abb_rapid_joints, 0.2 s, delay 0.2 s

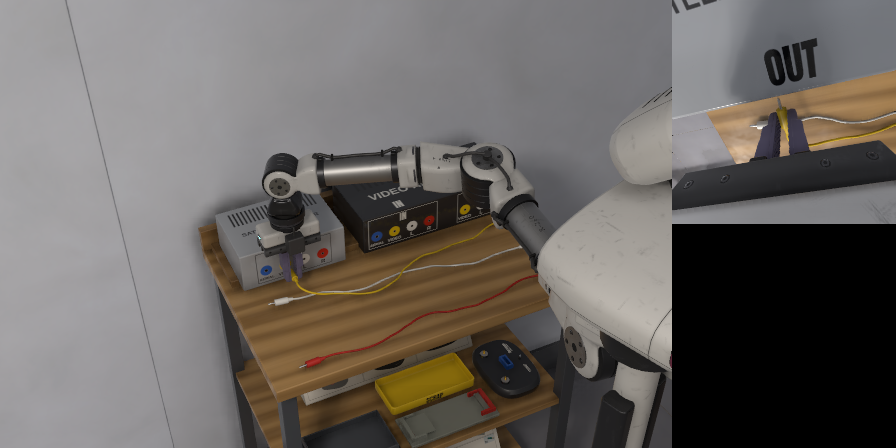R joints 24 102 -100 71 105 -85 62, 855 115 48, 0 0 -100, -29 -96 0, 11. Torso joints 544. Base. Camera -251 875 1143, 63 -50 -59, -65 -76 -5
MoveAbsJ [24.2,102.4,-100.3,71.0,104.9,-84.7,61.8], vmax, fine, tool0;
g_MoveTo 11.1;
Set_torso [544.3];
Set_base [0.0,0.0,0.0];

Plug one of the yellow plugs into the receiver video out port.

MoveAbsJ [24.0,101.9,-100.4,70.4,104.4,-84.4,61.3], vmax, fine, tool0;
g_MoveTo 0.4;
Set_base [-0.1,-0.1,0.0];
